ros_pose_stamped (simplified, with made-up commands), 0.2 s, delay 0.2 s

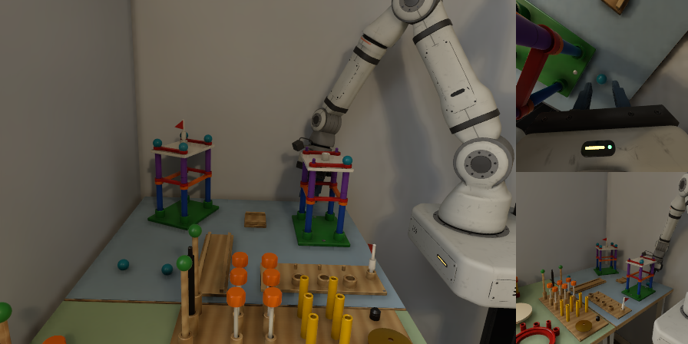R 430 -200 43, 16 14 -98, 64 -77 0, 37. Camera 585 856 433, 0 -96 -29, -100 -1 4
pose: {position: {x: 0.4304, y: -0.2005, z: 0.0429}, orientation: {x: -0.935, y: -0.337, z: -0.100, w: 0.038}}
gripper: {position: 0.0371}

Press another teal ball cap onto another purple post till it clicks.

pose: {position: {x: 0.4350, y: -0.1962, z: 0.0170}, orientation: {x: -0.935, y: -0.338, z: -0.099, w: 0.036}}
